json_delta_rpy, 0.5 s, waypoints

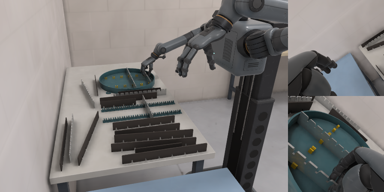R 376 -584 51, 2 -2 -100, 100 4 2, 8, tips 16 36 124, 25 60 125, 6 59 125, -14 43 57. L 469 415 454, 1 1 -100, -100 -9 -1, 96, tips 17 13 122, 29 -106 123, 6 -107 125, -18 -107 121. Base. Camera 812 1111 725, -21 -87 -44, -97 24 0

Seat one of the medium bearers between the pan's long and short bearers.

{"right": {"position": {"x": 0.8, "y": 0.7, "z": 37.5}, "rotation": {"roll": 0.0, "pitch": -0.1, "yaw": 0.5}, "grip": 0.09, "thumb": {"thumb_x": 1.0, "thumb_y": -1.2, "thumb_z": 0.0}, "index": {"index_x": 0.0, "index_y": -1.3, "index_z": 0.0}, "middle": {"middle_x": 0.0, "middle_y": 0.2, "middle_z": 0.0}, "ring": {"ring_x": 0.3, "ring_y": -2.3, "ring_z": 9.9}}, "left": {"position": {"x": 0.2, "y": -0.1, "z": 0.0}}}
